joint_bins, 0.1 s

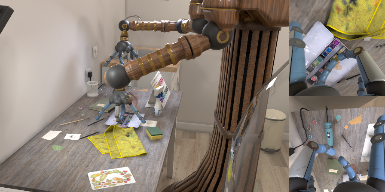R joints 87 82 -91 96 81 -90 -114, 561 -663 212, 0 0 -100, -55 84 1, 21, tips 0 -20 163, 144 0 160, 0 20 163, -146 0 157. L joints 12 67 -104 98 66 -88 -9, 525 -82 22, -1 14 -99, 16 98 14, 9, tips 0 14 163, 137 0 165, 0 -15 163, -137 0 165. Torso joints 345. Base. Camera 343 1566 749, 3 -95 -33, -100 -4 3

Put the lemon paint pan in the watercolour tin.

128 128 128 128 128 128 128 27 128 128 128 128 128 128 128 128 128 128 128 128 127 128 128 127 128 128 128 7 128 128 128 128 128 128 128 128 128 128 128 128 128 128 128 128
